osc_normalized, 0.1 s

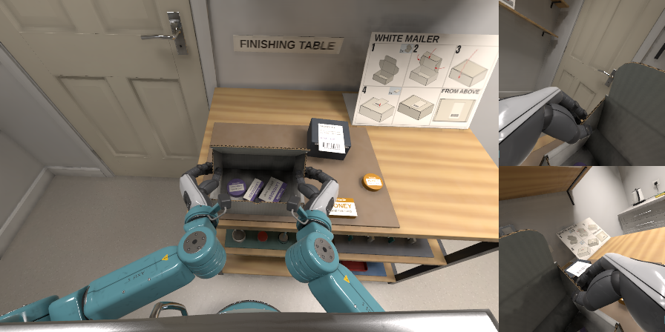R 432 -141 940, 87 33 -38, 36 -93 1, 0, tips 17 39 124, 21 54 126, 4 53 126. L 448 77 940, 81 -45 -38, -49 -87 -2, 1, tips 16 -39 124, 22 -56 126, 4 -54 125. Base. Camera 121 -1 1408, 58 -1 -81, -2 -100 0

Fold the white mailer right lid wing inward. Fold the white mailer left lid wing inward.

[-0.005, -0.001, -0.011, 0.000, 0.000, 0.000, 1.00, 0.000, 0.000, 0.000, 0.000, 0.000, 0.000, 0.000, 0.000, 0.000, -0.002, 0.002, -0.010, 0.000, 0.000, 0.000, 1.00, 0.000, 0.000, 0.000, 0.000, 0.000, 0.000, 0.000, 0.000, 0.000, 0.000, 0.000, 0.000]
